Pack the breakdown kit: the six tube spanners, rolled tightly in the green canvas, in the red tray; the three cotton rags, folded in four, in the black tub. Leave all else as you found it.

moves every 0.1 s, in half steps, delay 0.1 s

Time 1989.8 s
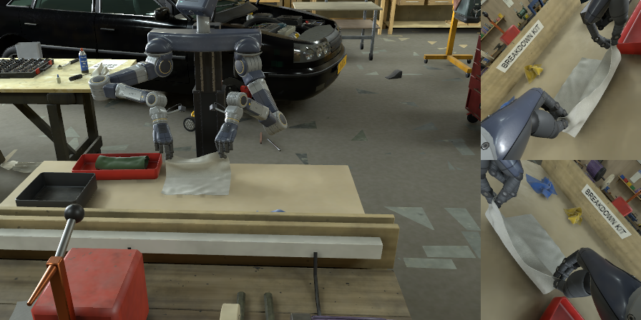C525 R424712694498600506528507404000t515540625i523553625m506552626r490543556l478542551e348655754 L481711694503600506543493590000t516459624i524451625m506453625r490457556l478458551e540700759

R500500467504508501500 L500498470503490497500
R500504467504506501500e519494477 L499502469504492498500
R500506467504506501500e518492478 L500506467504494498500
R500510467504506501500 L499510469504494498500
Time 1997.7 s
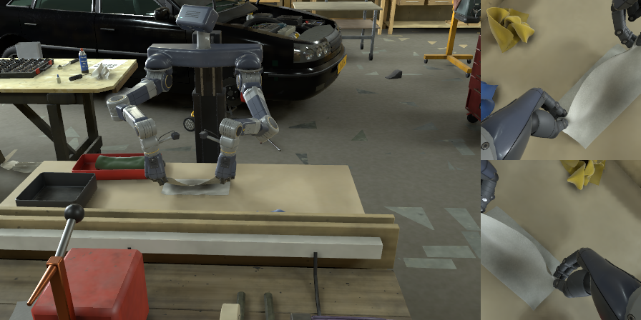C525 R423723666506578563514562422000t516540625i523553625m507552627r490543556l478542551e374666721 L481723666502578563523438575000t516459624i524450626m506452626r490457556l478458551e526690717

hold
hold
R501500501
hold
hold
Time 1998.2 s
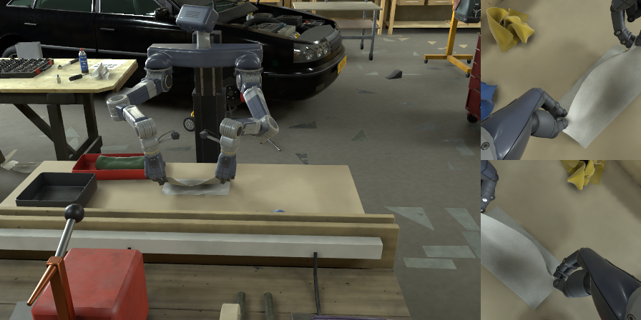C525 R423723666506578563514562422000t516540625i523553625m507552627r490543556l478542551e374666721 L481723666501578563524438575000t516459624i524450626m506452626r490457556l478458551e526690717

hold
R499502501 L500504500499500499500
R499506499499498501500e508494494 L500508497
R501510496 L500510497499502499500
R501512496499498501500 L498512496497502497500
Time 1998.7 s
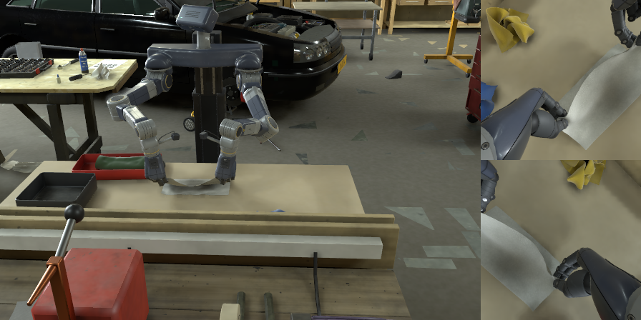C525 R423724666505578562514561422000t516540625i523553625m507552627r490543556l478542551e375666721 L481724666502578563523439575000t516459624i524450626m506452626r490457556l478458551e526690717

R500514497499498501500 L498514496497502497500
R500514497496498502500 L498514496497502497500
R501514496 L500514497
R501514499499498501500 L500514497497502500500
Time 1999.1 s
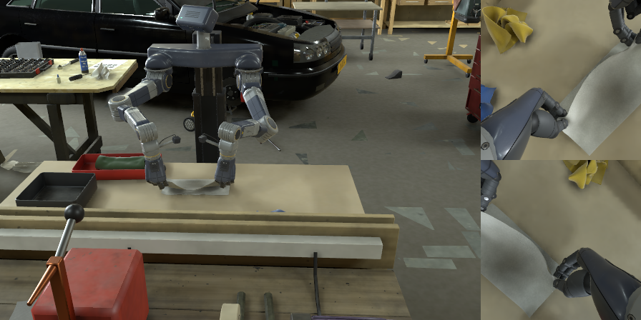C525 R423727664503579561515560421000t516540625i523553625m507552627r490543556l478542551e376667720 L481727664505579561523440576000t516459624i524450626m506452626r490457556l478458551e525691717

R501514499497498503500 L500516500497502497500
R501514499497498503500 L500516500497502497500
R501514501499498501500 L500514500
R499514501499498501500 L500512500499502499500
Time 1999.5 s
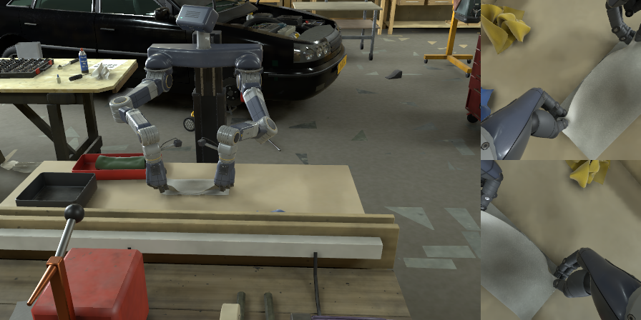C525 R423731663501580560515559421000t516540625i523553625m507552627r490543556l478542551e377669720 L481731663506580560524441577000t516459624i524450626m506452626r490457556l478458551e524692718

R499510501 L500508500499502499500
R501504501499500501500 L499504501
L500502503499500499500
hold
